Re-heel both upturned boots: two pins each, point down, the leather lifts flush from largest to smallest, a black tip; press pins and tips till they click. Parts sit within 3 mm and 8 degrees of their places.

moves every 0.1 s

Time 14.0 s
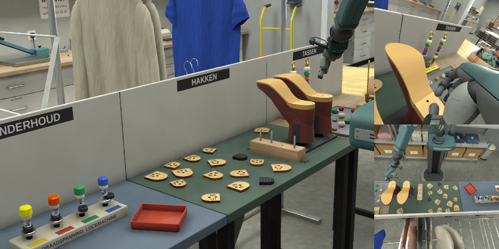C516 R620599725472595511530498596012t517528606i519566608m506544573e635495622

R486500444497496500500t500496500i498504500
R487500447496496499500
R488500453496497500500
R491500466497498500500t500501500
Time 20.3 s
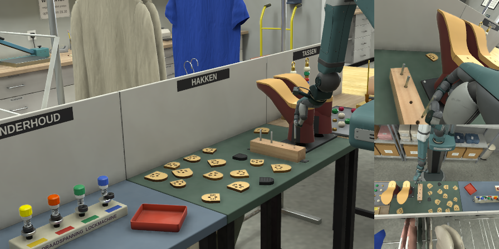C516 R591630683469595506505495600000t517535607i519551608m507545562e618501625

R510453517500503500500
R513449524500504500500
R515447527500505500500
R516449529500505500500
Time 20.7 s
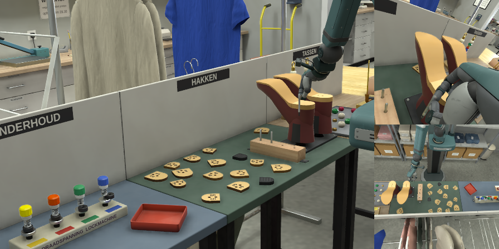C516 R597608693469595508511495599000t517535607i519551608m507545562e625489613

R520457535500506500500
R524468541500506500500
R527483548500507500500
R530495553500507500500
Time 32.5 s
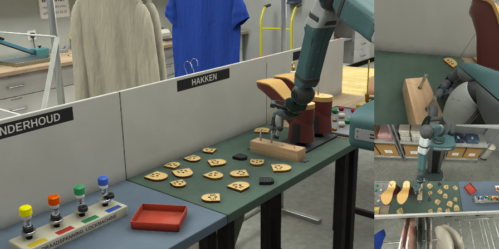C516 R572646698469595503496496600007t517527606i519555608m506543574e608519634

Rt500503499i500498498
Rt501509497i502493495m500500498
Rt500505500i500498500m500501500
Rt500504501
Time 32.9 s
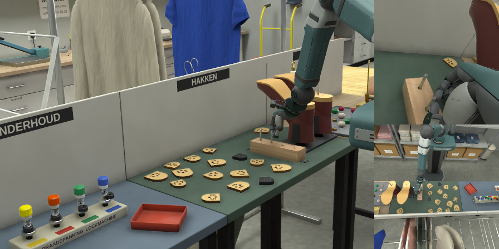C516 R572646698469595503496496600000t518533605i520550605m506543573e608518634

Rt500500501m500500501
Rt501508497i501494497m500500498
Rt501509496i502492495m500500497
Rm500500497
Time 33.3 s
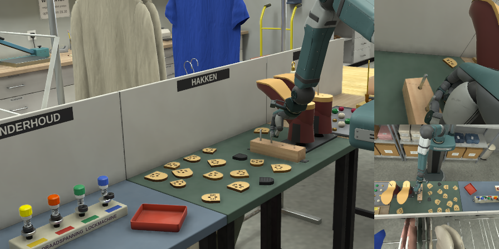C516 R572646698469595503496496600000t518535606i519551607m506544572e608518634

Rt501509496i502491495m500500497
Ri502490494m500500497
R500499500t501510495m500500497
R500496500i502490493m500500497
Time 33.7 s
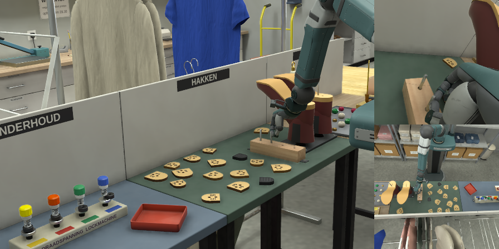C516 R572646697469595503496496600000t518535606i519550608m506544569e608518634

R500492500t501511494i502489492m500500497
R500489500m500500497
R500488500t501512493m500500497
R500489500i502488491
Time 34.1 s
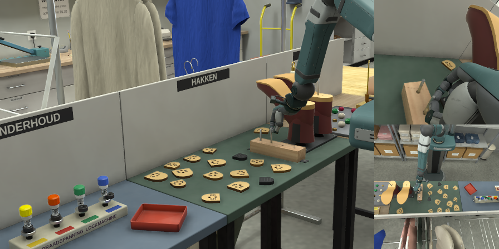C516 R572642697469595503496496600000t518535606i520551608m506544565e609515632

R500491500t501513493m500501498
R500495500
Ri503487490
R500500500t502514492
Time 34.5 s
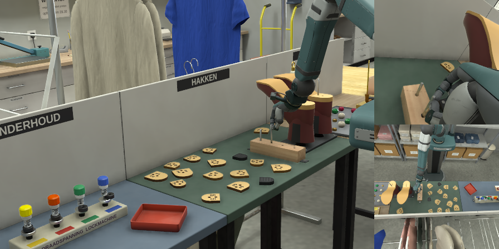C516 R572640697469595503496496600000t518535606i519551608m506545563e609513631

Ri503486490
R500498500t502515491i503486489
R500491500
R500482500
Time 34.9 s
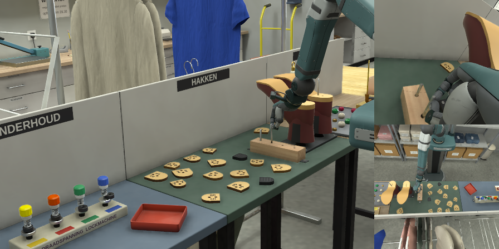C516 R572639697469595503496496600000t518535606i519550608m506545563e610512630

R501468500t502516491i503485488
R502456501
R504446503500501500500t502517490
R507440506500502500500i504484487
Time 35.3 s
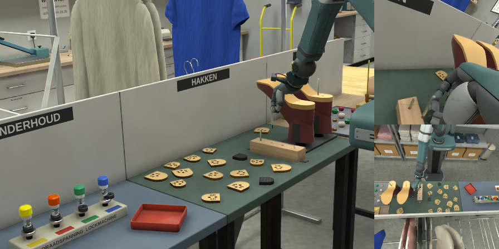C516 R573620698469595504497495600000t518535607i519551608m506545563e614500622

R513440509499503500500
R518441512499504500500t502518489i504483486
R523443517500505500500t502519488
R528448520500506500500t503519488i505482485
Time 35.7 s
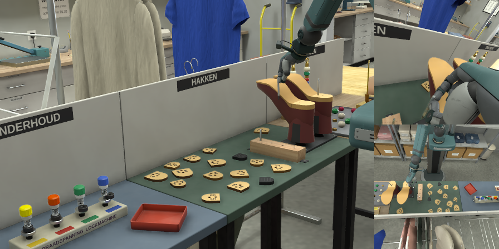C516 R580594703469595505503495600000t518536607i519550608m506545563e622487610

R535461526500508500500
R544476532500509500500
R549489536500510499500
R552497537500510500500
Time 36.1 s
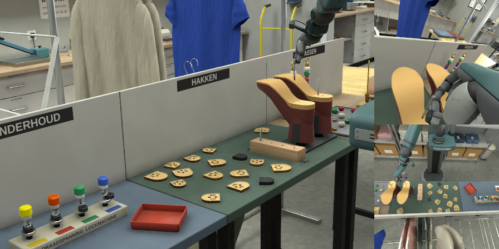C516 R598582716470595509516496599000t518536607i519550608m506545563e629486610

R553500537500510500500
R553503537500510500500
R550513535500509500500
R543525529501507500500
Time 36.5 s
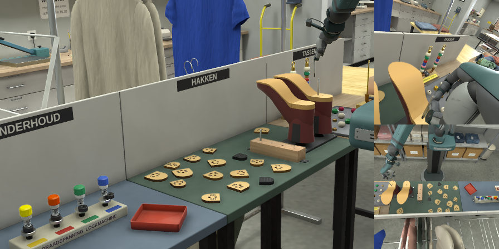C516 R619584732471595512530497595000t518536607i519550608m506545563e635493620

R527533518501504500500
R512536507
R504530501
R502521500
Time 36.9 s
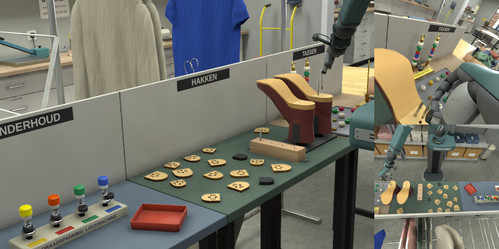C516 R626598737472595514534496594000t518536607i519550608m506545563e637501628

R501511499500500500500
hold
hold
hold
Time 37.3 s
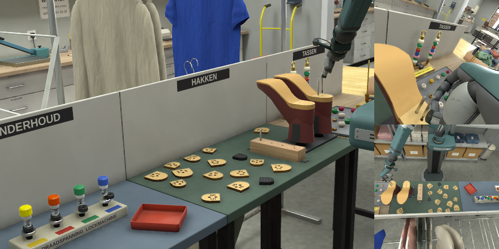C516 R627601737472595514534496594000t518536607i519550608m506545563e637502629

R501501500501501501500
R501502500501502502500
R502503499501503502500
R503504499502504503500
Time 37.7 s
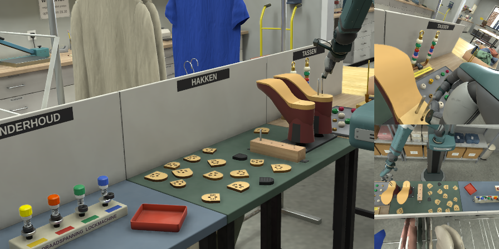C516 R627602736471594516536496593000t518536607i519550608m506545563e637502629

R503504499
R502505500501501501500
R501506501
R500506501
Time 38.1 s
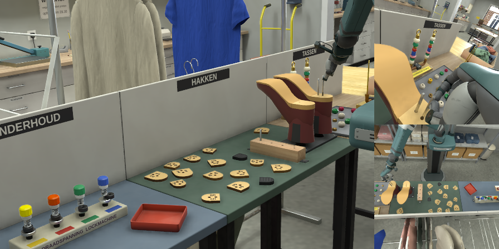C516 R628604737469593518539495592000t518536607i519550608m506545563e638503630

R500507500
R500508499
R500509500
R500509500
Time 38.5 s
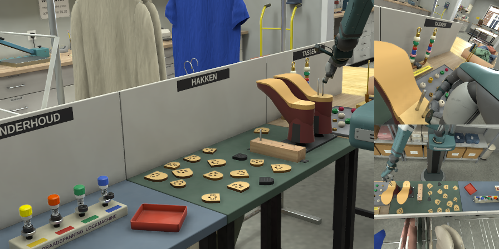C516 R628606737469593519539494592000t518536606i519551608m506545563e638504631

R500508500
hold
hold
hold
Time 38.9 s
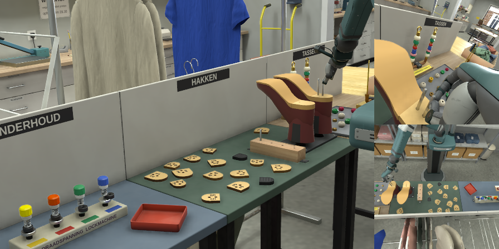C516 R628607737469593519539494592000t518536606i519551608m506545563e638505631

R500502499t501510495i502490493
R500499499t500500499i500499500
R500490500t500498500i500502501
R499477500t500495501i499504500
